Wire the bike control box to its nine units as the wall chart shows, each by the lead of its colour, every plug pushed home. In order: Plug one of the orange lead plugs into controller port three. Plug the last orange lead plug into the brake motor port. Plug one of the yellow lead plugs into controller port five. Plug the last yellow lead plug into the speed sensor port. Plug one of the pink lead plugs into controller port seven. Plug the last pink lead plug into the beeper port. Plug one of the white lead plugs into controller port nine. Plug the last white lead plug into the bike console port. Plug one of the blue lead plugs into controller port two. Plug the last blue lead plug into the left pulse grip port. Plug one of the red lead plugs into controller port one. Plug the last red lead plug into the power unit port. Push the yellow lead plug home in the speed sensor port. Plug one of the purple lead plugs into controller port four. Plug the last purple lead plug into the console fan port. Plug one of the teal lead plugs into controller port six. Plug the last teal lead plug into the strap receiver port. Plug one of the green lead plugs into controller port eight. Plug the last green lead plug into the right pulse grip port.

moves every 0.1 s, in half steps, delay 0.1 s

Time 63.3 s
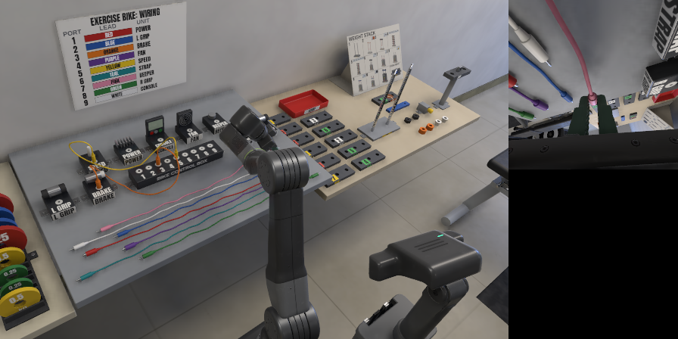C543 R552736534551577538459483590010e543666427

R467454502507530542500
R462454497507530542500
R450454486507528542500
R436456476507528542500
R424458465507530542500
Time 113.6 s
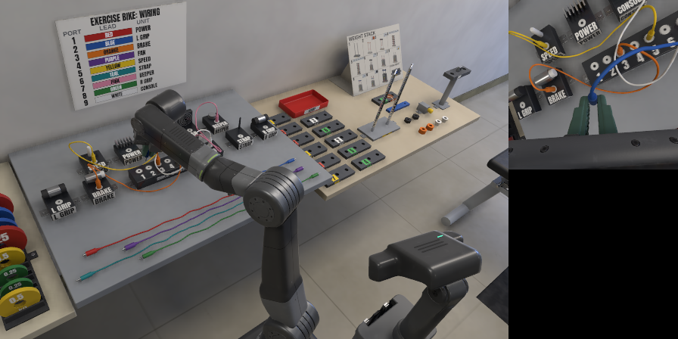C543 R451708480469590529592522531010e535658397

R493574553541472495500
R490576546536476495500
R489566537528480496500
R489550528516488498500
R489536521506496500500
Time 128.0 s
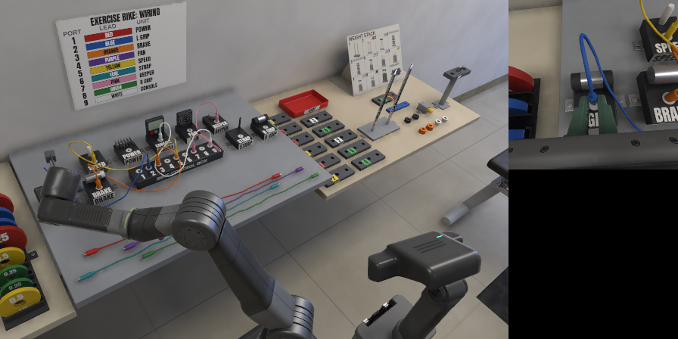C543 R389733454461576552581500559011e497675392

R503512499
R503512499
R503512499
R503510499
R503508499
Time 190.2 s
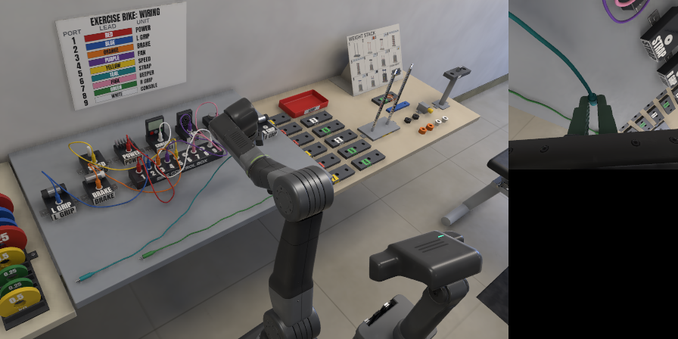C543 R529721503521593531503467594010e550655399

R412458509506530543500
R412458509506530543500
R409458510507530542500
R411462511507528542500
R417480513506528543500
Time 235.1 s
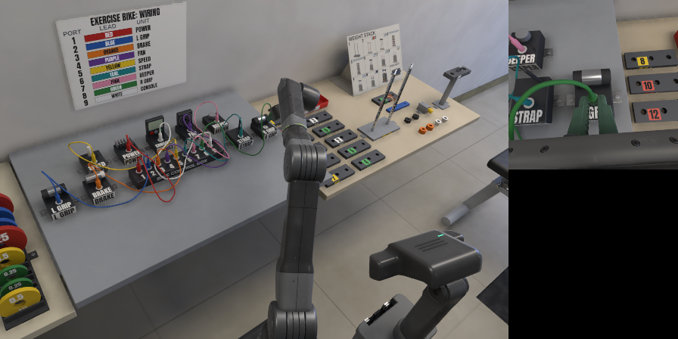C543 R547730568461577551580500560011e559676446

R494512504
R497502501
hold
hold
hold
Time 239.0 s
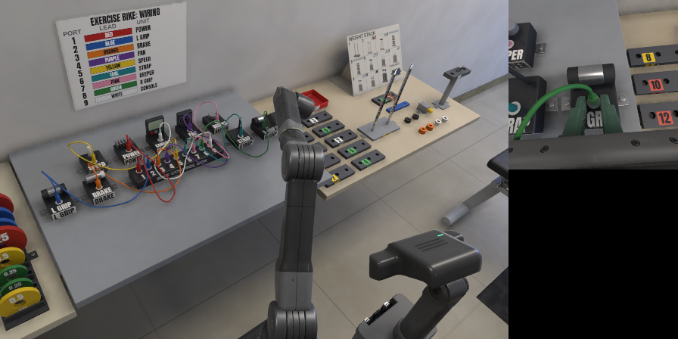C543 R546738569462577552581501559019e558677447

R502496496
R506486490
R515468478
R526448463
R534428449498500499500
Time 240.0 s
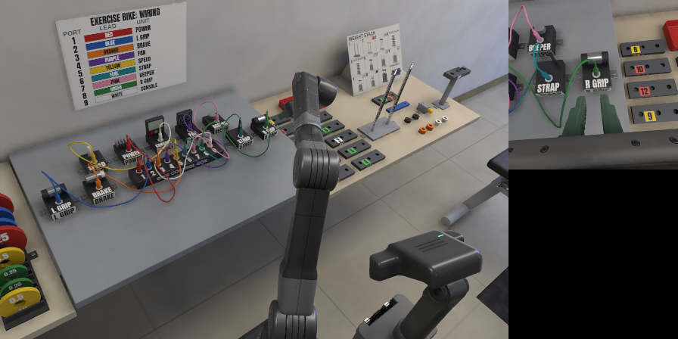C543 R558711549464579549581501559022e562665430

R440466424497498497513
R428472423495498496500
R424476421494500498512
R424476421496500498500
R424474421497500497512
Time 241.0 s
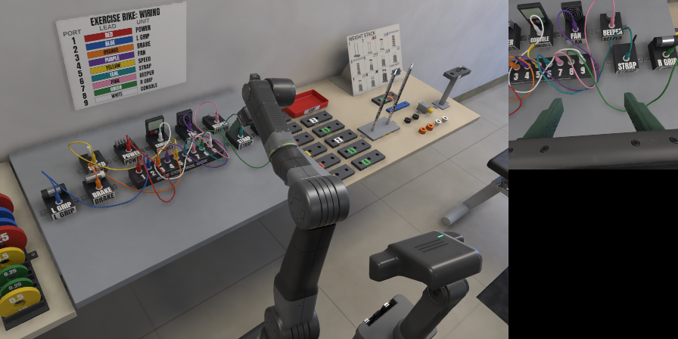C543 R517695505468584543581500559094e557653389

R425478424496500498511
R429476426496500498500
R441480439496498498505
R456488458496498498500
R476492475
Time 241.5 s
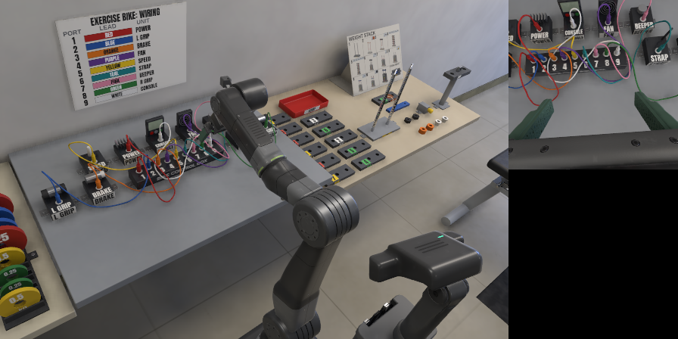C543 R501690488470586541581500559110e559653382

hold
hold
hold
R500500500
R500500500
R499502502
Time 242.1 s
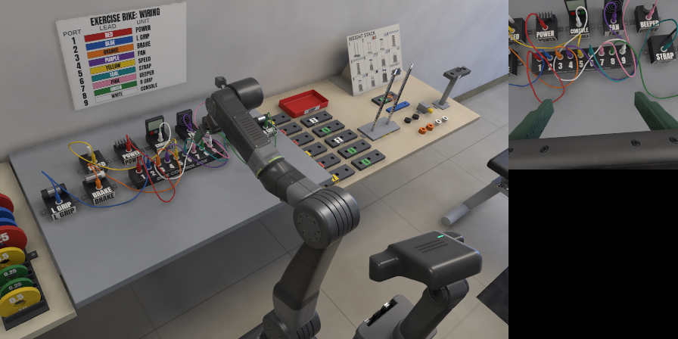C543 R499690486470586540580500559110e560653382

hold
hold
hold
hold
hold
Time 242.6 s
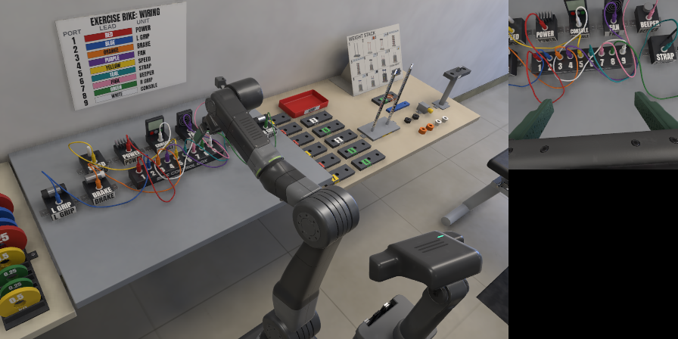C543 R498690486470586540580500559110e559653382

hold
hold
hold
hold
hold
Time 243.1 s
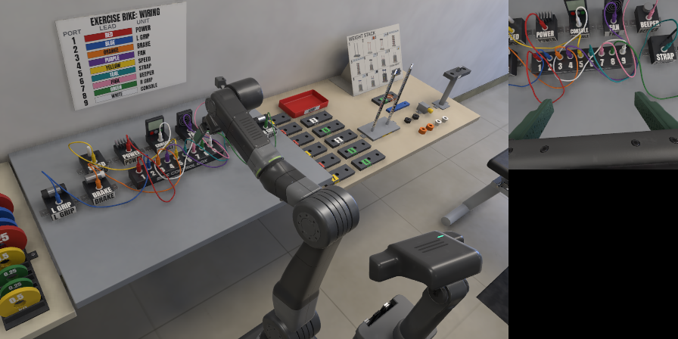C543 R498690486470586540580500559110e559653382

done
